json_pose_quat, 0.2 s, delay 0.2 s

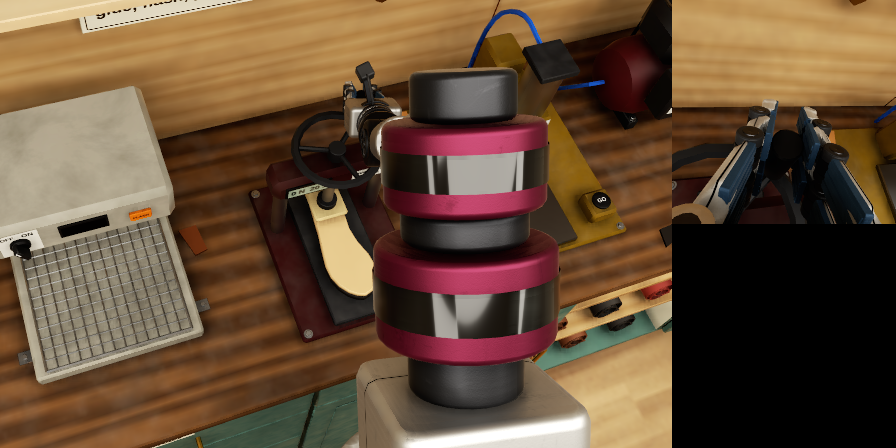R 725 -180 288, 77 -20 -61, -26 -97 -1, 20. Camera -44 294 1430, 41 -26 -87, -35 -93 11
{"arm": {"position": [0.725, -0.180, 0.288], "rotation": [0.056, 0.889, -0.119, 0.440], "gripper": 0.020}}

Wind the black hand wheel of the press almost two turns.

{"arm": {"rotation": [0.055, 0.889, -0.118, 0.440], "gripper": 0.046}}
